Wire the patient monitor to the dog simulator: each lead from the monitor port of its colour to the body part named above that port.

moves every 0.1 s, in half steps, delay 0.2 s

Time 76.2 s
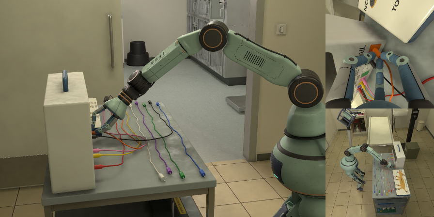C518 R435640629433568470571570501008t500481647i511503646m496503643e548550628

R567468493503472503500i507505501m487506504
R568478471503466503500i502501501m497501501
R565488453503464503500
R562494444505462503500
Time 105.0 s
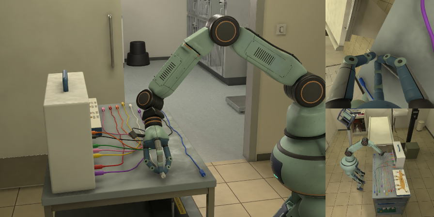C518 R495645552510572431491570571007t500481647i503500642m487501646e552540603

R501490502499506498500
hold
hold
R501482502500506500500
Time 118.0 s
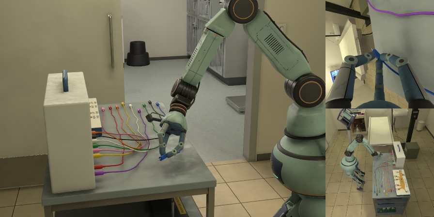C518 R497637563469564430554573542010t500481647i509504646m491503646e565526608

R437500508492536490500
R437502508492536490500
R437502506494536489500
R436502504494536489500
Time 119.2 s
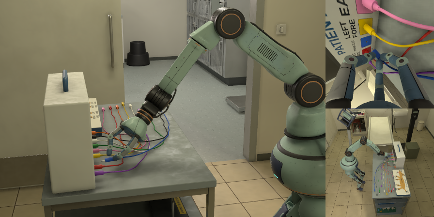C518 R456640566441564452578560484010t500481647i509504646m491504646e554538603

hold
hold
hold
R496500499499502503500
R489500499497504505500
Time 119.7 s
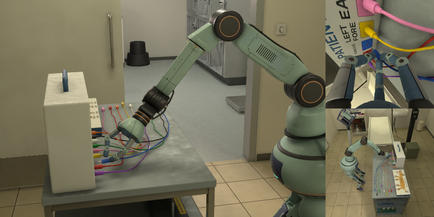C518 R455641565440564452578561484010t500481647i509504646m491504646e553539602

R487500498498506507500
R487500498497506505500
R489500497
R489500497
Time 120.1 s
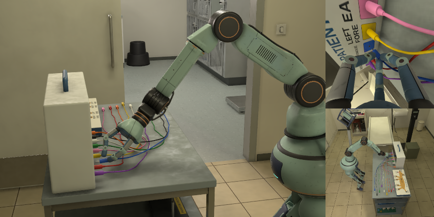C518 R453641565436561453575563480010t500481647i509504646m491504646e552540602

R486498496501500502500
R486498496
R487498498
R485498499
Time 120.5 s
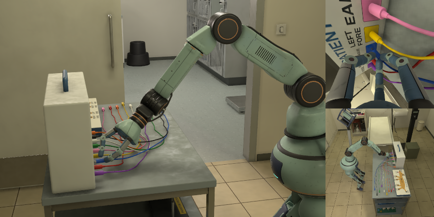C518 R450640564435561454574564480010t500481647i509505646m491504646e551542601

R485500499
R484500497
R482498495
R480498496i492496496m508495496
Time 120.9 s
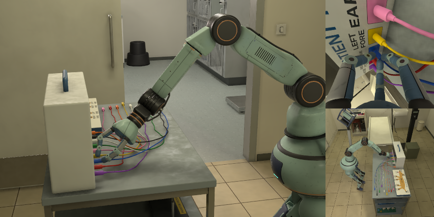C518 R448640564436561454574564480012t500481647i509508647m492507646e551543601

R484498497
Rm507494496
R489498497i491494496m507493496
R491498499
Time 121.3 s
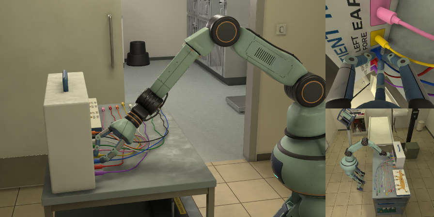C518 R447640564436561454575563480014t500481647i510509647m492509646e550543601

R497500499
R506504500
R506504500
Ri492497496m507496496
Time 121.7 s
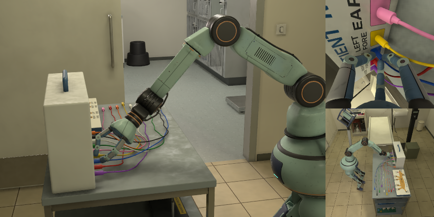C518 R447640564435561454574564480012t500481647i509507647m491506646e550543601

Ri492499497m508498497
hold
hold
R513492506500498500500i509505499m490506500
R523484513503496501500i511506499m489507500
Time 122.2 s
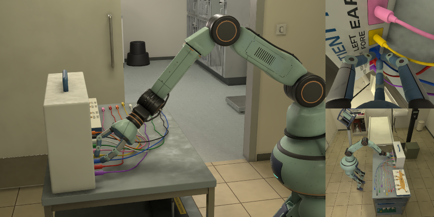C518 R448640564435561454574564480011t500481647i509506647m491505647e551543601

R528482516508486504500i513506499m487507501
R523484513513476506500i505502501m495503501
R519486513515470508500m500500501
R518484511518468509500i498499501m502499500
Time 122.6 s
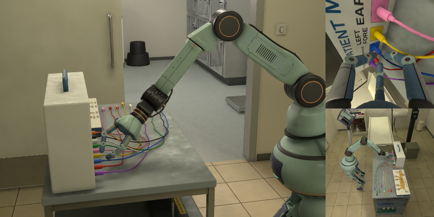C518 R453637567438561451574567491026t500481647i519511646m481511647e554538604

R518482509518468509500i498499500
R515480506516468510500
R512480504516470510500
R512478504518470509500
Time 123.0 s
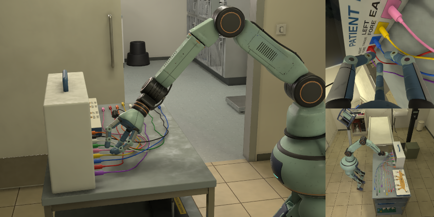C518 R457633569446564445568571517024t500480647i518510647m483510647e556536606

R511478503518470509500
R509476501518468509500
R506476500515468508500
R508476499515470508500
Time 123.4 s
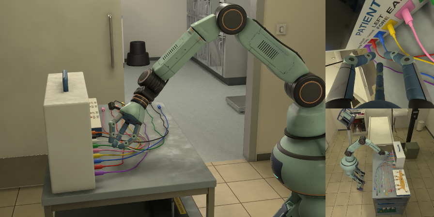C518 R460628570455568443556572542024t500480647i517510647m483510647e557534607

R508476499518470509500
R508474499518468509500
R508476499516468510500
R508474499516470510500
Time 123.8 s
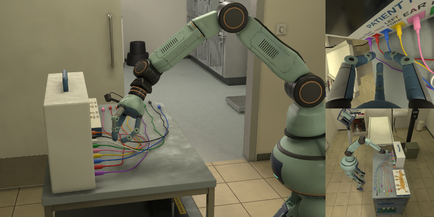C518 R462623570464573442539568562024t500480647i517510647m483510647e559533608

R510474497516470510500
R510476497515474508500
R506480498512480504500
R504486501508486504500
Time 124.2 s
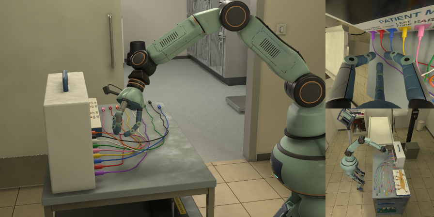C518 R464618569471578444519562576024t500480647i517510647m483510647e560531607

R503494501503492503500
hold
hold
hold
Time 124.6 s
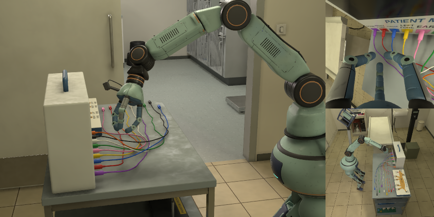C518 R465616569473579445512559580024t500480647i517510647m483510647e560531607

B501498500
B502495500
B502492500
B503489500
B505486500
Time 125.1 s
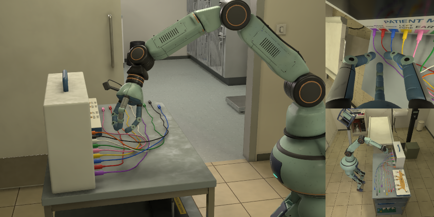C518 R464616572473579445513559580024t500480647i517510647m483510647e560531609

B506482500
B507479501
B508477501
B509475500
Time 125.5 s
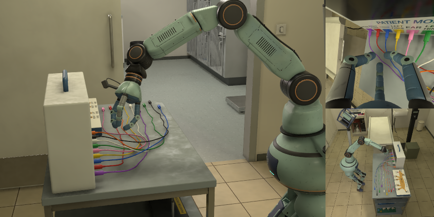C518 R462616578473579445513559580024t500480647i517510647m483510647e558531616

B509472500
B510469501
B511467501
B512466500
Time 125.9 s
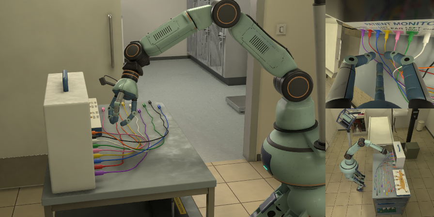C518 R458616590473579445512559580024t500480647i517510647m483510647e554531628

B512465500
B512464501
B512463501
B513462501
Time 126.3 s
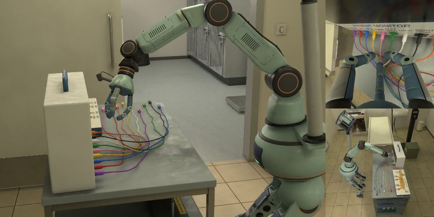C518 R453616606473579445512559580024t500480647i517510647m483510647e549531644

B513461500
B513461500
B513462501
B513462501
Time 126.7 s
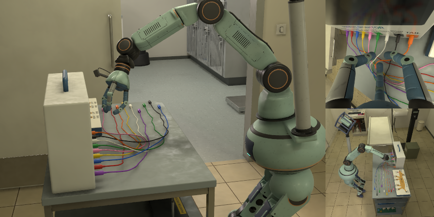C518 R448616623474579445512559580024t500480647i517510647m483510647e544531661

R499500498 B513462501
B512464500
B512465500
B511467501
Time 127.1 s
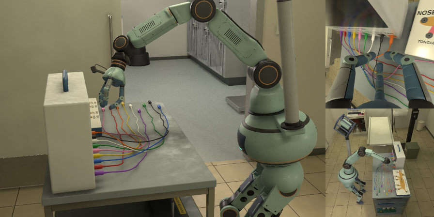C518 R443616640474579445512559580024t500480647i517510647m483510647e539531678

B511467501
B510470500
B509473500
B508475501
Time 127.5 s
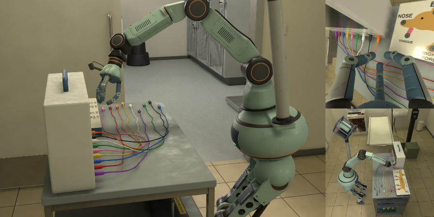C518 R439616654474579445512559580024t500480647i517510647m483510647e534531692

B508477501
B507481500
B506483500
B504486500
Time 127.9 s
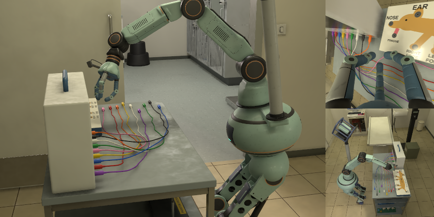C518 R436616664474579445512559580024t500480647i517510647m483510647e531531702

B503490500
B502493500
B501496500
hold
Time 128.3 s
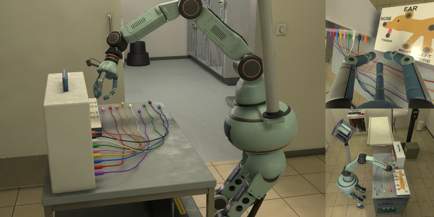C518 R434616669474579445512559580024t500480647i517510647m483510647e530531707

hold
hold
hold
hold
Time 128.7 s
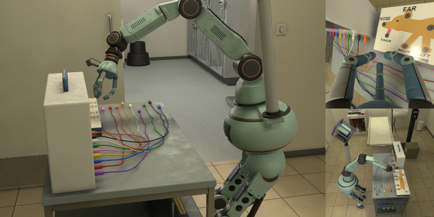C518 R434616669474579445512559580024t500480647i517510647m483510647e530531707

R512504511502498499500
R521510520504494501500
R521508520509484503500
R516506518515476506500
R513504515516470505500
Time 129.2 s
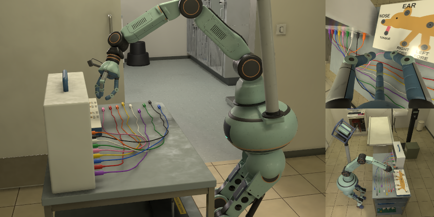C518 R437617671475581446509557582024t500480647i517510647m483510647e531529708

R514506512518468505500
R514506512518468505500
R515506514518468505500
R515506514518468505500
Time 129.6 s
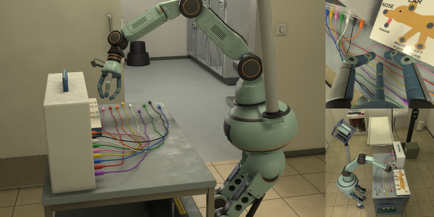C518 R441618675483586452487546588024t500480647i517510647m483510647e530530708

R514506512516466503500
R513506513516466503500
R513506513516468503500
R514506512516466503500
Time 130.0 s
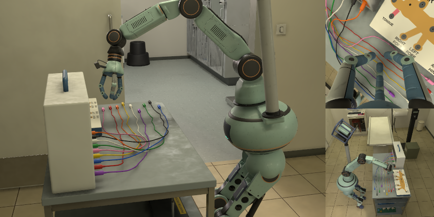C518 R445620678492592462461533586024t500480647i517510647m483510647e530531707

R514506512515466501500
R513506513515466501500
R512506511515466501500
R512506511515466499500
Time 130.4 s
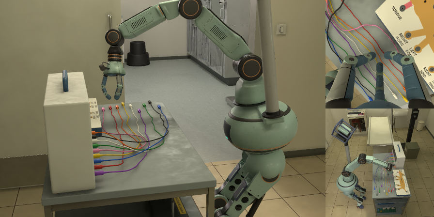C518 R448621682499596472439522576024t500480647i517510647m483510647e529531705

R513506513513466500500
R514504512513466500500
R514504510513466500500
R512506511512466498500
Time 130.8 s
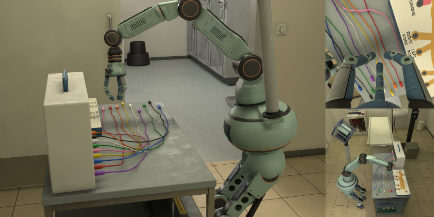C518 R450623684504598481423515562024t500480647i517510647m483510647e529532704

R512506511512466498500
R512506511512464498500
R514506510511464496500
R514506510511466496500
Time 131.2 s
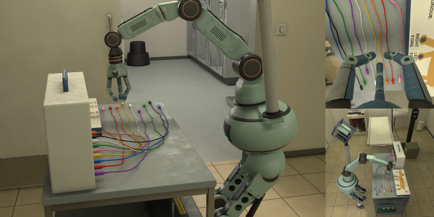C518 R453624687508599492410511541024t500480647i517510647m483510647e529532702

R512506511511466496500
R512504511511466496500
R512506511511466496500
R514506510511464494500
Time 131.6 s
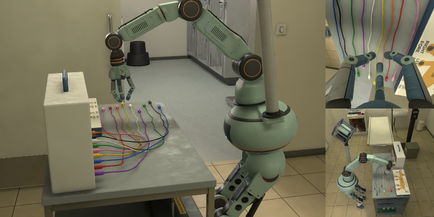C518 R456625690512599504402511517024t500480647i517510647m483510647e529532700

R514506512511464494500
R513506513511466494500
R512504511511466494500
R514506510512466492500
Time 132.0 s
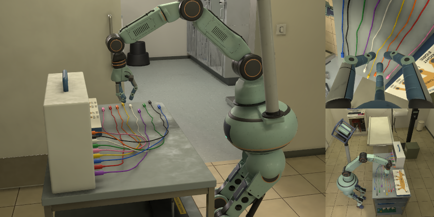C518 R459626693513598515401515491024t500480647i517510647m483510647e529532699

R514506510512466492500
R512506511510466492500
R512506511510466492500
R514506512510464492500
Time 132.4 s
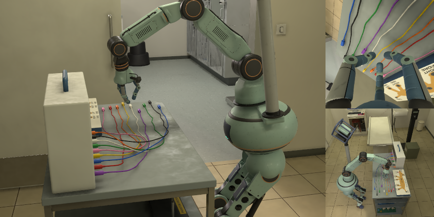C518 R462628695513595527408522468024t500480647i517510647m483510647e530531697

R514506512510466491500
R514506510511466490500
R514506510511466490500
R514506510511466490500
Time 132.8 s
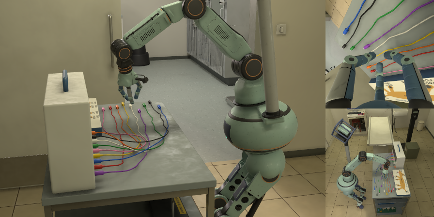C518 R465629698511592537421531447024t500480647i517510647m483510647e532530695

R514506512511466490500
R514506512511466488500
R514508512511468488500
R514508512511468488500
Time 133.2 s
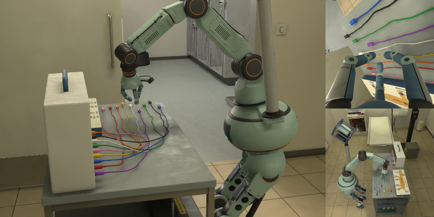C518 R468630701507588547440542431024t500480647i517510647m483510647e533529694

R514510512511468488500
R513512513513468487500
R512512511513466487500
R512514511513468487500
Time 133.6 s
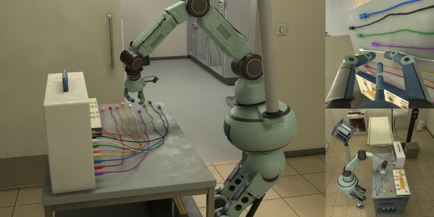C518 R471632704502583556463552423024t500480647i517510647m483510647e535528693

R510516511513468487500
R508518510512468486500
R507520508512468486500
R507520508513470487500
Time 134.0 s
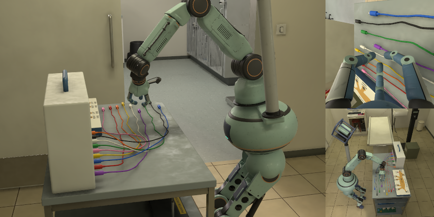C518 R473636707494577564492563423024t500480647i517510647m483510647e535528691

R504520507511474490500
R502524508508482493500
R500526506505490496500
R501516504501496497500
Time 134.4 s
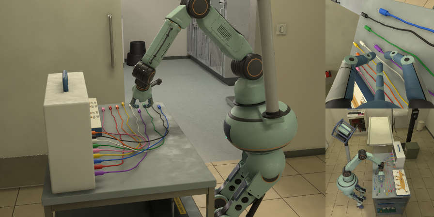C518 R474639708488572568510569428024t500480647i517510647m483510647e533530689

R501506502
R500500500
hold
hold
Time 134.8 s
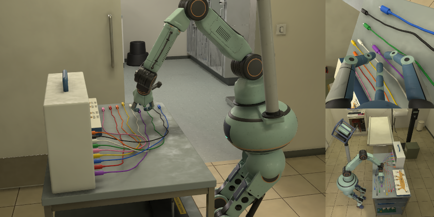C518 R474642709487572568513570429024t500480647i517510647m483510647e532531689

hold
R494508515500504500500
R488516529500506500500
R487522532500506500500
R490524528500504500500
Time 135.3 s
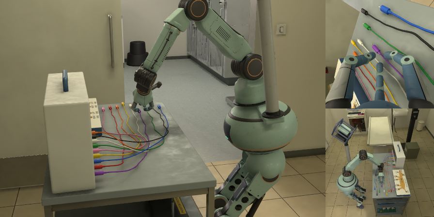C518 R473644711489572569512570429024t500480647i517510647m483510647e531532690

R494522521
R497518511
R499512504
hold
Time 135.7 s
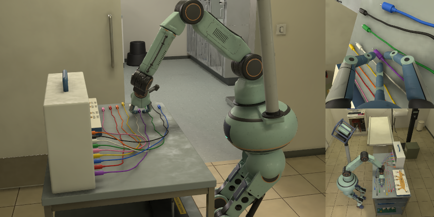C518 R471648716490572569510570429023t500480647i517509646m483509646e528535692

Ri500503501
Ri501504502m499504502
Ri489496500m511496500
Ri483494495m517494495
Ri485495495m515495495
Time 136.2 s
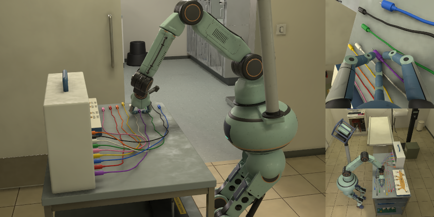C518 R471649716490572569510570429019t500480647i515506646m485506646e527536691

Ri491499497m509499497
hold
hold
hold
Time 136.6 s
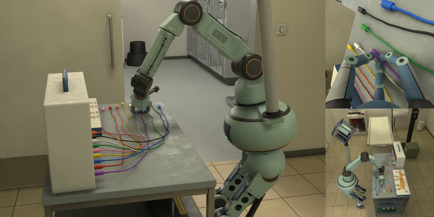C518 R471649717490572569510570429010t500481647i509503646m491503646e527536692

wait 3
R501484497496502501500
R501466496492504502500
R500456494484506503500
R500456494480508504500
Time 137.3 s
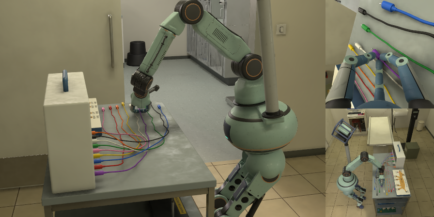C518 R471646716490574567509568427010t500481647i509504646m491504646e529533693

R501472497486504502500
R500490500
hold
hold
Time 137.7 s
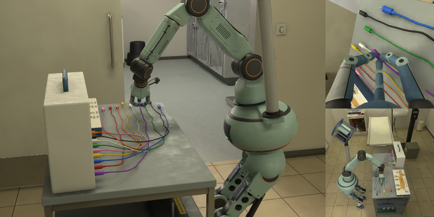C518 R472640715491580560505560420010t500481647i509504646m491504646e534527696

R491488492494504502500
R482472483486506502500
R472454471476508504500
R465446463470510506500
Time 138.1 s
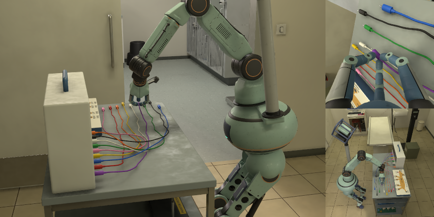C518 R470637713491583556503556417010t500481647i509504646m491504646e536526696

R457442459468510506500
R454446456466512507500
R453452454466512507500
R451460453466512507500
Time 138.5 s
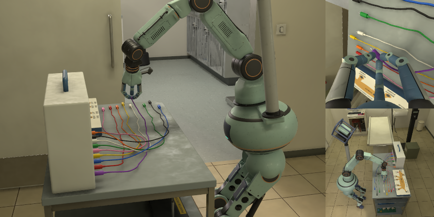C518 R461625704491593536493535407010t500481647i509504646m491504646e539523699

R450468451465512507500
R450474449465512507500
R448480450466512507500
R447488448466512507500
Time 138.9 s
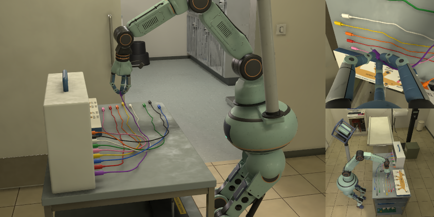C518 R450617692488599512483510402010t500481647i509504646m491504646e537525701

R447494448465512509500
R447498448465512509500
R447500448465512507500
R446502446465512507500
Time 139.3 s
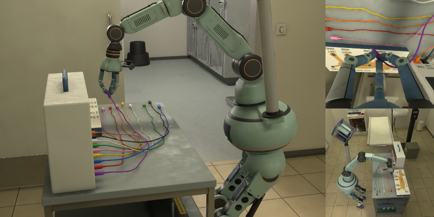C518 R438615680482598488475484405010t500481647i509504646m491504646e531530701

R446504446465512507500
R446504446465512507500
R446506446465512507500
R446508444466512507500
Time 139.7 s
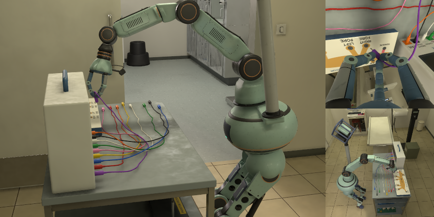C518 R426615668476590465468459415010t500481647i509504646m491504646e524537701

R443508441467512509500
R445510440465512509500
R452522449468512506500
R462532460474510504500
